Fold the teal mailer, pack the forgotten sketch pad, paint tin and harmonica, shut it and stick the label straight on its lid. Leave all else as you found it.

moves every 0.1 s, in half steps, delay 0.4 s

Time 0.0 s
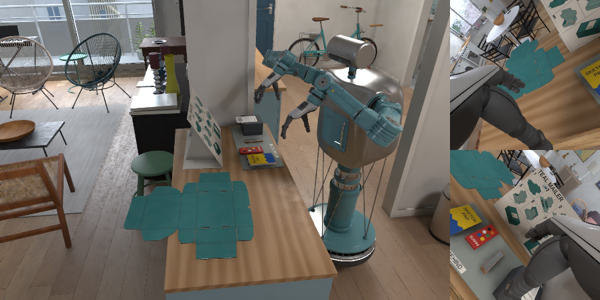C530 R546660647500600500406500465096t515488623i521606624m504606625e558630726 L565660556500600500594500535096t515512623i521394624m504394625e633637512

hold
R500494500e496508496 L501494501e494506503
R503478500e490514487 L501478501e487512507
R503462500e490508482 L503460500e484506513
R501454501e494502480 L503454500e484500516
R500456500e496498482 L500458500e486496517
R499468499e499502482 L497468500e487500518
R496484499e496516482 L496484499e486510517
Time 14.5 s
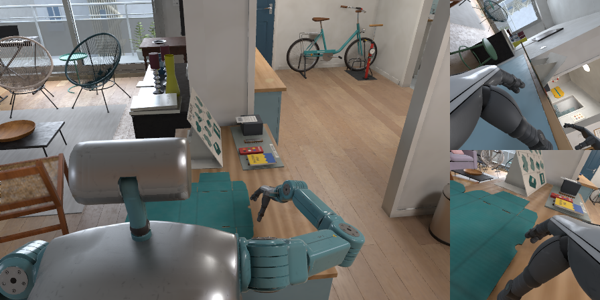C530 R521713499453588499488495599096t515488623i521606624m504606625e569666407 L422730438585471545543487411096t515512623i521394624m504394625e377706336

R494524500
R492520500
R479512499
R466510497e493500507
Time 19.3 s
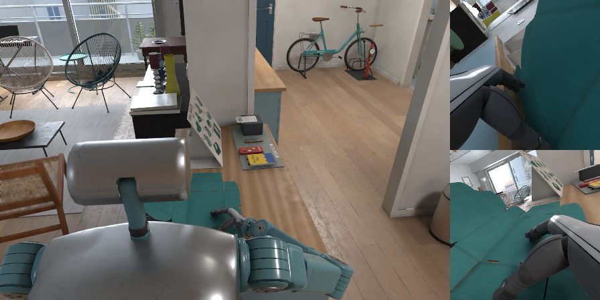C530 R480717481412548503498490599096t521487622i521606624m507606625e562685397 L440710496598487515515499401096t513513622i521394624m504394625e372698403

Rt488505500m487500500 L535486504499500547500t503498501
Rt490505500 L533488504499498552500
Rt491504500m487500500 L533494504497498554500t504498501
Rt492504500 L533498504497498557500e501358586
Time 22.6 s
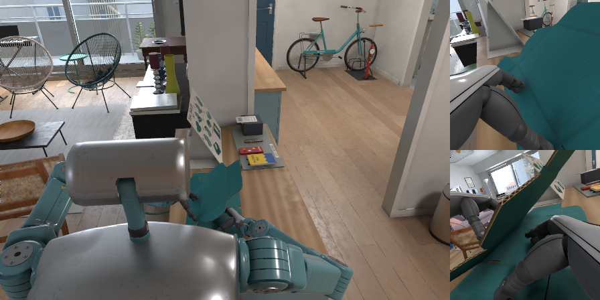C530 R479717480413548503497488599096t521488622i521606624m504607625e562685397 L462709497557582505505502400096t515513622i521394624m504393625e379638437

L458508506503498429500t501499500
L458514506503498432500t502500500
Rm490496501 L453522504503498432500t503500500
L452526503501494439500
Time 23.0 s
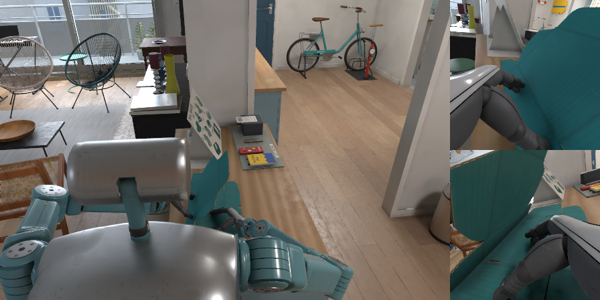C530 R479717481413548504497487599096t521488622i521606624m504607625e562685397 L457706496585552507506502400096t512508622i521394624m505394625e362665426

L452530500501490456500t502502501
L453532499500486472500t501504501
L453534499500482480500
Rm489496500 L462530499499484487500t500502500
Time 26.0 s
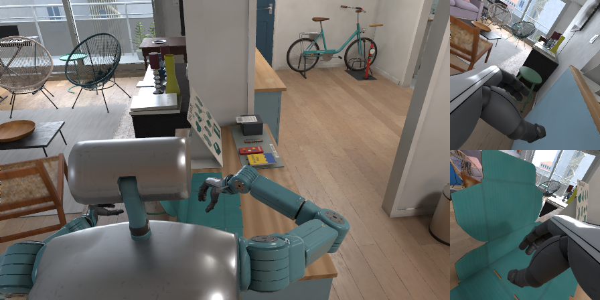C530 R472686478466594496453487587031t516523623i521567624m504571624e560661420 L373719510565543563572492431061t515492625i521416625m504415625e341682395

R489424506510462473500 L479496467477534545500
R493414516507454482500 L486496466479538541500
R499408524504448493500 L490494462479544541500
R504408530501444499500 L492492458479550541500
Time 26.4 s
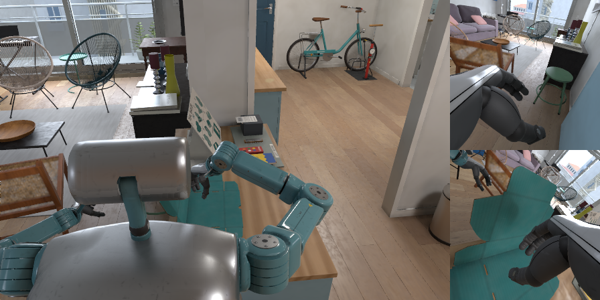C530 R469672477498600503434496575037t515521624i521573625m504573625e550647430 L359720505548571552570505429062t515492624i521415625m504415625e332668396

R506412531501444499500 L496488456483552537500
R499422533501446496500 L497486458486552531500
R480460537503452489500 L500484458489554528500
R460504542506458477500 L503482458490556527500
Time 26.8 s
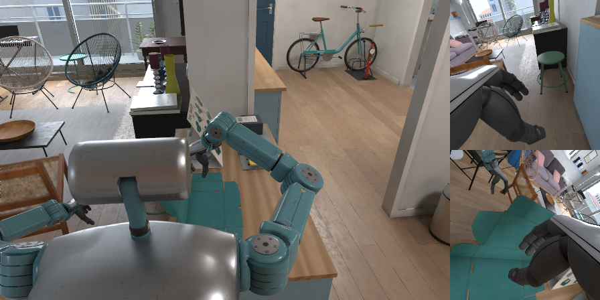C530 R469652482504600507411500545037t515521625i521573625m504573625e543636435 L356719496535590526541510409062t515492624i521415625m504415625e327656396

R441548548508464466500 L506480455492558525500
R434570547511470463500 L506476455494560523500
R459552530508484475500 L507474456500562520500
R487520513 L510472456503562517500
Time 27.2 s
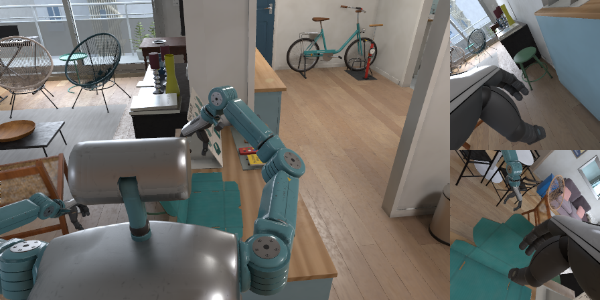C530 R465643490509599511401508510037t515521625i521573625m504573625e526626439 L355716486520598507501507400062t515492624i521415625m504415625e324648393

L514470460506558514500
L511470466506556511500
L511468466510558510500
L514464463514562508500
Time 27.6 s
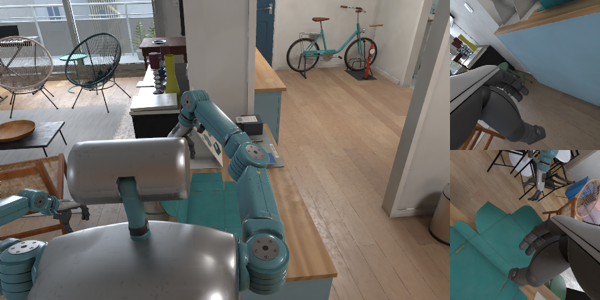C530 R456652496525595517403526496037t515521625i521573625m504573625e508624440 L356710476505600501456503410062t515492624i521415625m504415625e322645388

L514464463517560506500
L514466469517556503500
L517462469521558501500
L521454467527562501500
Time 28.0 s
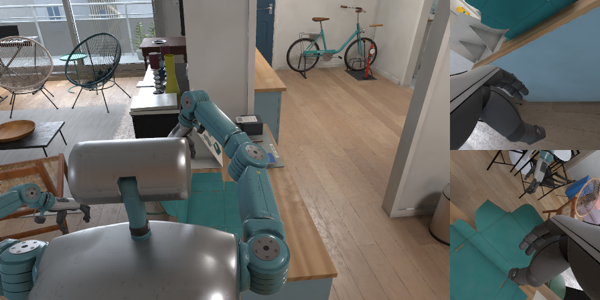C530 R457653496525595518403526497037t515521625i521573625m504573625e509624440 L359703468499600508422504437062t515492624i521415625m504415625e320643384

L520454469530560499500
L517460475527550496500
L511478486516528496500
L504494496504510499500
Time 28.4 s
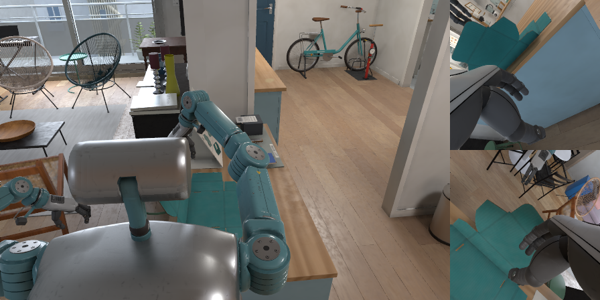C530 R457653496525595518403526497037t515521625i521573625m504573625e509624440 L363694462505597524403510478062t515492624i521415625m504415625e319642380

hold
hold
hold
hold
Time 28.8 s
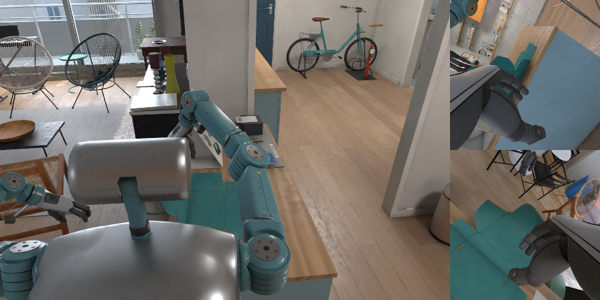C530 R457653496525595518403526497037t515521625i521573625m504573625e509624440 L366688458514593534401513503062t515492624i521415625m504415625e319641378

L499500499
L499498496
hold
hold
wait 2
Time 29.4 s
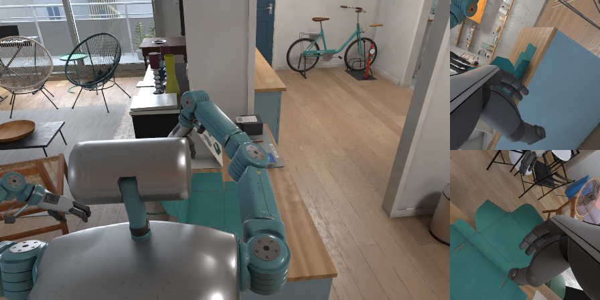C530 R457653496525595518403526497037t515521625i521573625m504573625e509624440 L366688458514593534401513503062t515492624i521415625m504415625e319641378

hold
B500502500
B501504500
B501505500
B501506500
B501507500
B501508500
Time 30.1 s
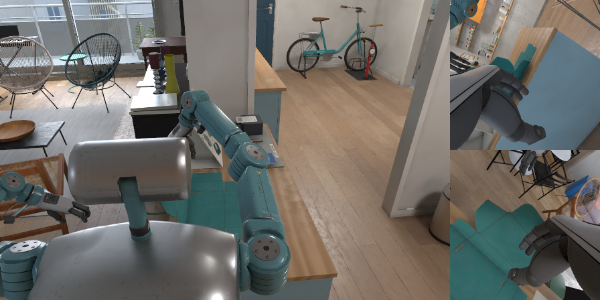C530 R456653496525595518403526497037t515521625i521573625m504573625e508624440 L365688458513593534401513503062t515492624i521415625m504415625e318641378

B502509500
B502509500
B502509500
B501510500
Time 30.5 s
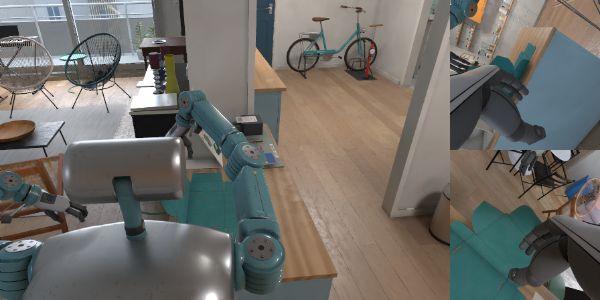C530 R453653497525595518403526497037t515521625i521573625m504573625e505624440 L362688458514593534401513503062t515492624i521415625m504415625e315641378

B501510500
B502510500
B502510500
B502509500
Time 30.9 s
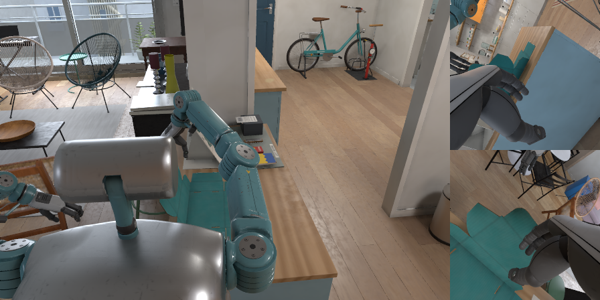C530 R449653498525595518403526497037t515521625i521573625m504573625e500624441 L358688459514593534401513503062t515492624i521415625m504415625e310641379

B501509500
B501508500
B501507500
B501506500
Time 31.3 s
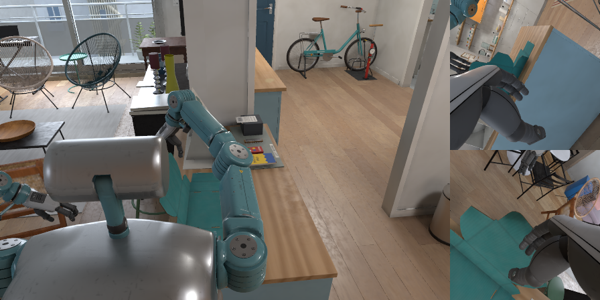C530 R445653498525595518403526497037t515521625i521573625m504573625e496624442 L353688460514593534401513503062t515492624i521415625m504415625e306641379

B501505500
B501504500
B501503500
hold
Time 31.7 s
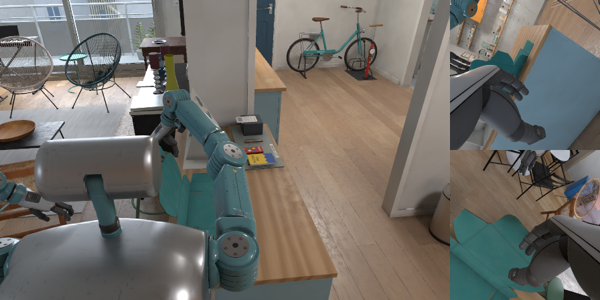C530 R441653499525595518403526497037t515521625i521573625m504573625e493624442 L350688460514593534401513503062t515492624i521415625m504415625e303641380

hold
hold
B500501500
hold
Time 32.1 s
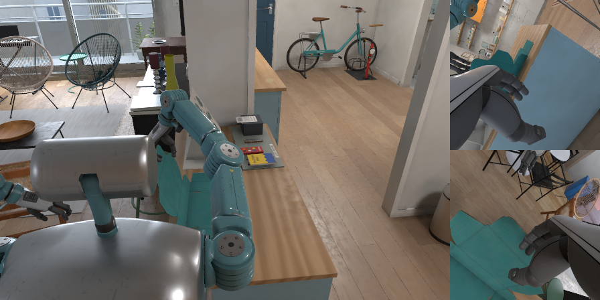C530 R439653499525595518403526497037t515521625i521573625m504573625e491624443 L348688461514593534401513503062t515492624i521415625m504415625e301641380

B500502500
hold
B500502500
B500503500
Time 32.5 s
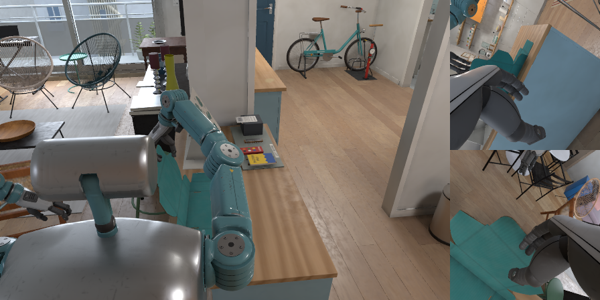C530 R439653499525595518403526497037t515521625i521573625m504573625e491624442 L348688461514593534401513503062t515492624i521415625m504415625e301641380

B501503500
B501503500
B501503500
B500504500
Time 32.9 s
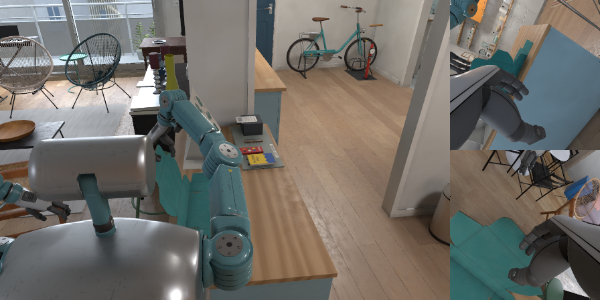C530 R439653499525595518403526497037t515521625i521573625m504573625e490624442 L347688461513593534401513503062t515492624i521415625m504415625e300641380

B500504500
B501504500
B501505500
B501505500
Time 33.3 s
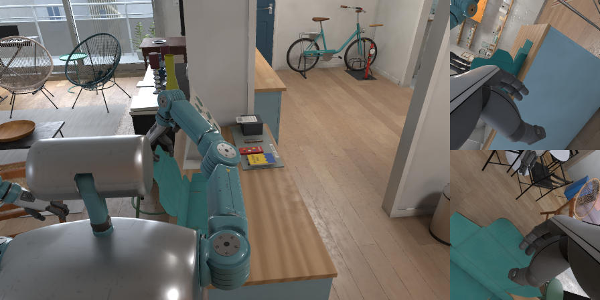C530 R437653499525595518403526497037t515521625i521573625m504573625e489624443 L346688461514593534401513503062t515492624i521415625m504415625e299641380

B501505500
B501505500
B501505500
B501505500
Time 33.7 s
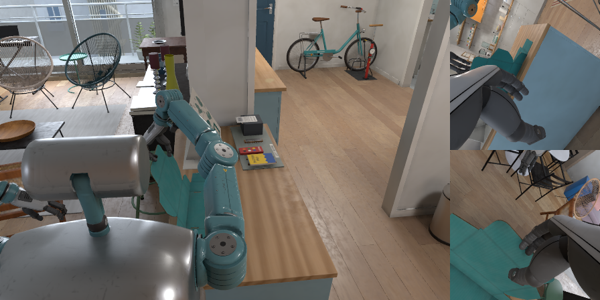C530 R435653500525595518403526497037t515521625i521573625m504573625e487624443 L344688461514593534401513503062t515492624i521415625m504415625e297641381

B501505500
B501505500
B500505500
B500505500
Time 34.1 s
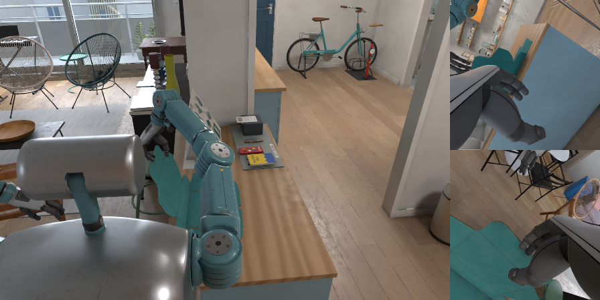C530 R433653500525595518403526497037t515521625i521573625m504573625e484624444 L342688462514593534401513503062t515492624i521415625m504415625e294641381

B501505500
B501505500
B501505500
B501505500
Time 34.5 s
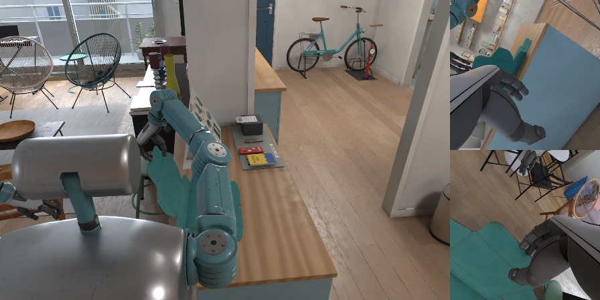C530 R430653500525595518403526497037t515521625i521573625m504573625e482624444 L339688462514593534401513503062t515492624i521415625m504415625e292641381

B501505500
B501504500
B501504500
B500504500
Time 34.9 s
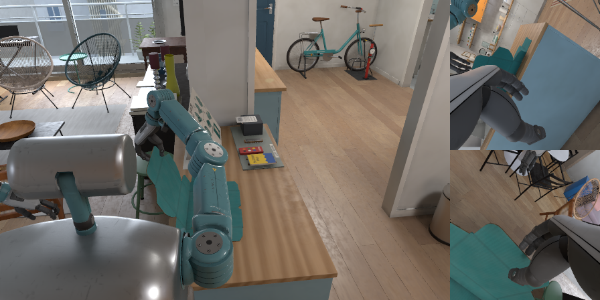C530 R428653501525595518403526497037t515521625i521573625m504573625e480624444 L337688462514593534401513503062t515492624i521415625m504415625e290641382

B500504500
B501503500
B501503500
B500503500
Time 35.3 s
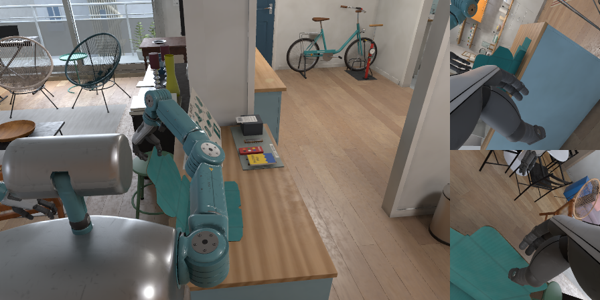C530 R426653501525595518403526497037t515521625i521573625m504573625e478624444 L335688463514593534401513503062t515492624i521415625m504415625e288641382

B500503500
hold
B501502500
hold
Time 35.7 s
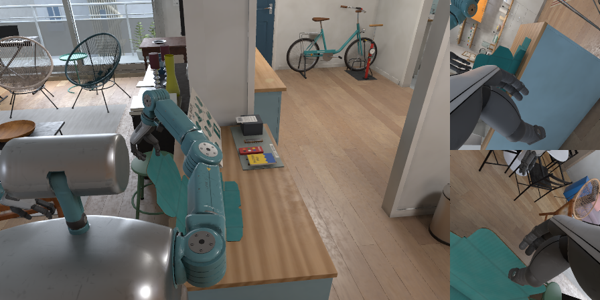C530 R425653501525595518403526497037t515521625i521573625m504573625e476624445 L334688463514593534401513503062t515492624i521415625m504415625e286641382

B500501500
hold
hold
hold
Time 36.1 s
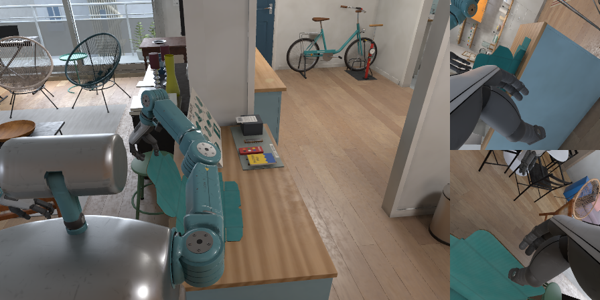C530 R424653501525595518403526497037t515521625i521573625m504573625e476624445 L333688463514593534401513503062t515492624i521415625m504415625e286641383

hold
hold
R489502500501500496500t500504500i500498500m500497500
R482506501500500492500t500506500i500496500m500495500
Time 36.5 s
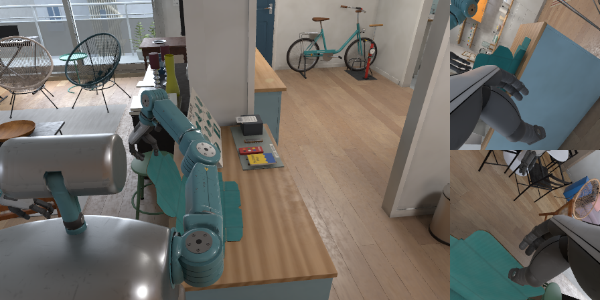C530 R424653501525595518403526497037t515521625i521573625m504573625e475624445 L332688463514593534401513503062t515492624i521415625m504415625e285641382

R490516504t500506500i500496500m500495500
R506526506t500505500i500496500m500495500
R516532507t500505500i500496500m500495500
R517530506t500504500i500496500m500495500
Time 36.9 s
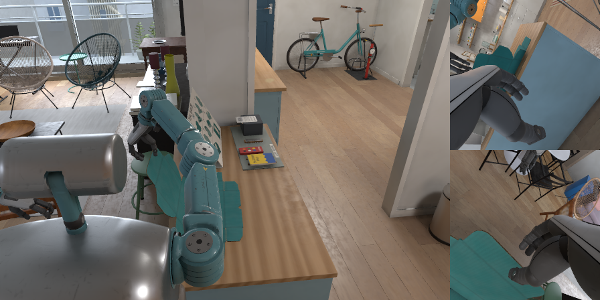C530 R422653501528594518404528497032t515524625i521571625m504570625e472623444 L332688463513593534401513503062t515492624i521415625m504415625e285641382

R516530507t500504500i500496500m500495500
R513528507t500505500i500496500m500495500
R508518503t500505500i500496500m500495500
Rt500505500i500495500m500495500
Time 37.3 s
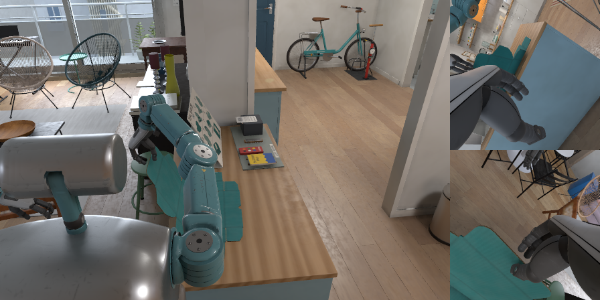C530 R424659503528594518404529497020t515530625i521566625m504564625e474627445 L332688463514593534401513503062t515492624i521415625m504415625e285641382

R500500500t500505500i500495500m500495500
Rt500505500i500495500m500495500
Rt500505500i500495500m500494500
R500496500t500500499i500495500m500499500
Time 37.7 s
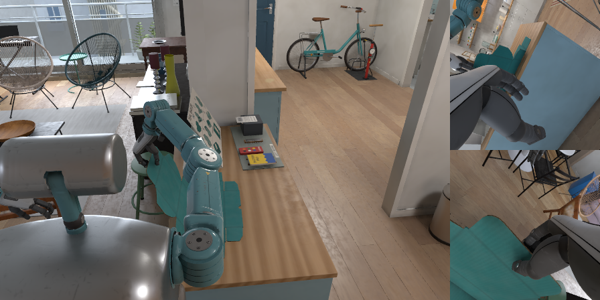C530 R426663504528594518404529497009t515536625i521561625m504558626e476630446 L332688463514593534401513503062t515492624i521415625m504415625e285641382

R500480497t500500499i500495500m500500499
R500462492t500510497i500496498m500495498
R499450490t502527489i499487493m501489495
R494448489t505539479i498478487m501485492
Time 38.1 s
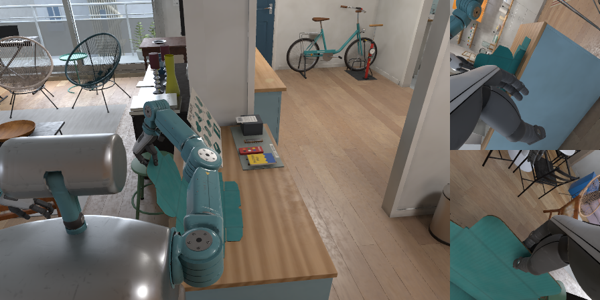C530 R426663504528594518404529497001t515538625i521555626m504554627e476630445 L332688463514593534401513503062t515492624i521415625m504415625e285641382

R476442482500500506500t506541476i498475486m501483491
R458436475500500511500
R445434470500500514500
R442434467500500517500e482466490
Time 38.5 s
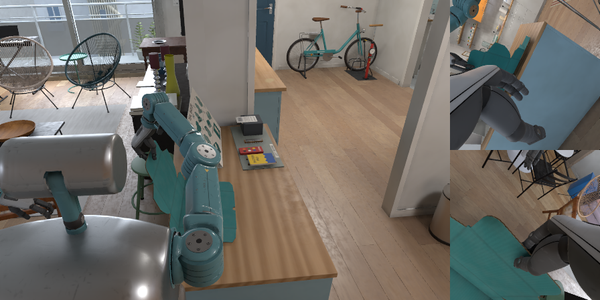C530 R425653502528594518404529497000t516541624i521553625m506553626e475624445 L332688463514593534401513503062t515492624i521415625m504415625e285641382

R441434466500500517500e484458487 Le500502500
R443434463499500516500e486452480
R443436455499500516500e497452480
R445438445500500517500e506456486
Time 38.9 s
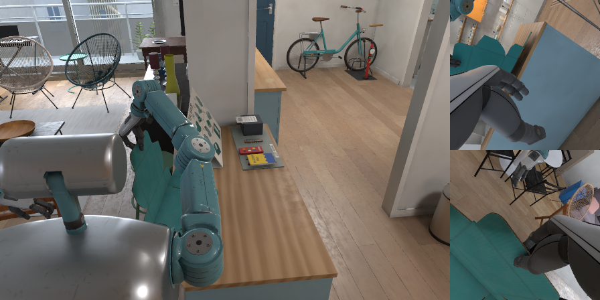C530 R414639496518597518402519497000t516541624i520553625m505552626e471618443 L332688463514593534401513503062t515492624i521415625m504415625e285641382

R448440439500500517500e507464487
R453446442497500514500e501470484
R470464465e500478486
R489488486500500503500
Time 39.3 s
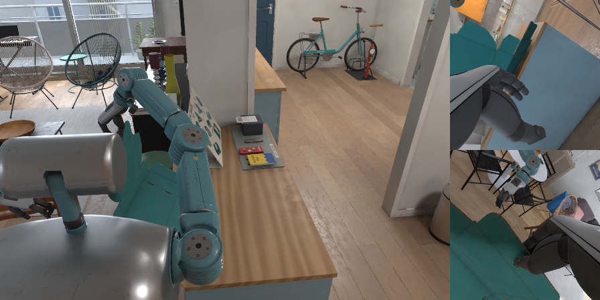C530 R401625486506598518400507497000t516541624i520553625m505552626e469607439 L332688463514593534401513503062t515492624i521415625m504415625e285641382

hold
hold
hold
hold
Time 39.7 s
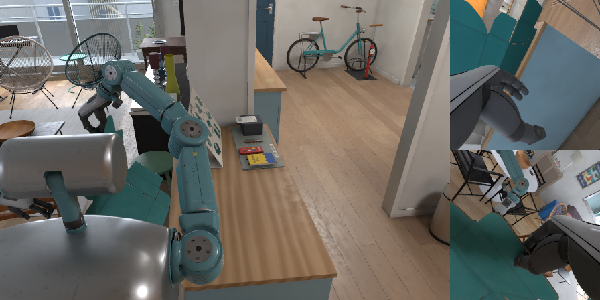C530 R394618477500599517400500497000t516541624i520553625m505552626e469603437 L332688463514593534401513503062t515492624i521415625m504415625e285641382

B500499501
B498494502
B497487504
B495481506
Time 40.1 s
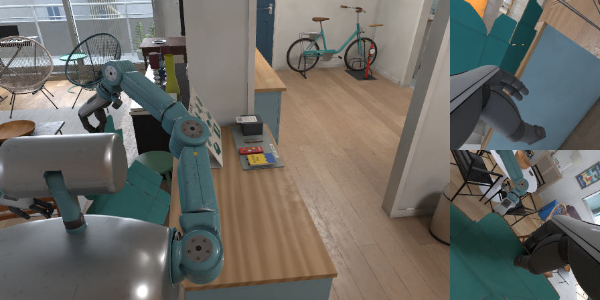C530 R394618478500599517400500497000t516541624i520553625m505552626e470603437 L332688463514593534401513503062t515492624i521415625m504415625e285641382

B494474509
B492468511
B491463513
B490458515
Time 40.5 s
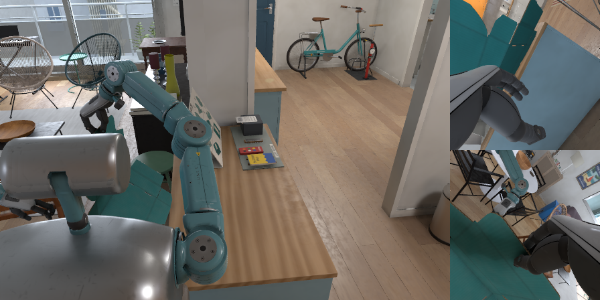C530 R398618476499599517400500496000t516541624i520553625m505552626e474603437 L336688461513593534401513502062t515492624i521415625m504415625e290641380

B489453516
R501500501 B487448518
B486444519
B486440521
